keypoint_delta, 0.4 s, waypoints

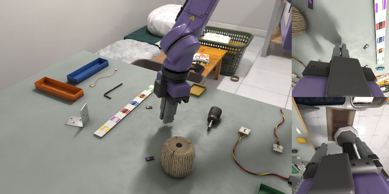R 251 244 1030, 0 100 0, 39 0 92, 94. L 55 434 541, -11 99 -3, -42 -2 91, 9. Camera 468, 0 56 83, 100 1 0

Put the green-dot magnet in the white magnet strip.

R500500500 L487491549511495532470497548
